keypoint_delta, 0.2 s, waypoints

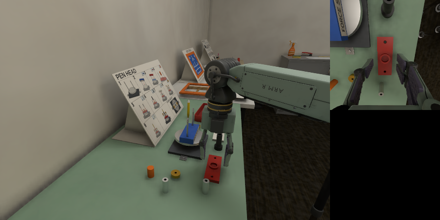R 143 334 451, 0 100 0, 94 0 -34, 56. Camera 1186, -1 38 92, 100 2 0

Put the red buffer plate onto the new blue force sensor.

R500504500
